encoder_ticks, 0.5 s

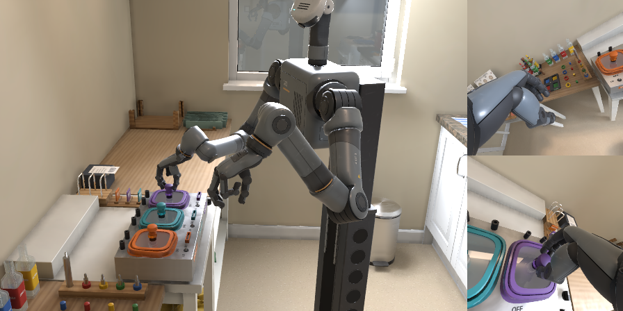R joints 14 24 -40 108 -9 -99 85, 526 -169 1010, 0 1 -100, 74 -68 0, 29, tips 16 24 123, 26 69 125, 6 69 125, -13 41 60. L joints 6 37 29 130 46 -107 7, 456 437 1239, 0 -1 -100, -100 -1 0, 36, tips 17 -20 124, 26 -73 124, 6 -73 124, -13 -40 67. Torso joints 843. Base. Camera 734 1464 1767, -25 -90 -36, -96 26 1
2211,2325,1592,3273,1944,922,3011,29,16,24,123,26,69,125,6,69,125,-13,41,60,2115,2467,2382,3527,2573,836,2124,36,17,-20,124,26,-73,124,6,-73,124,-13,-40,67,843,0,0,2048

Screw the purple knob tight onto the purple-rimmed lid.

2191,2381,1592,3318,1985,1003,2920,34,17,21,124,25,72,125,6,72,125,-13,40,65,2115,2467,2382,3531,2572,834,2127,37,16,-21,124,26,-73,124,6,-74,124,-13,-40,67,843,0,0,2048
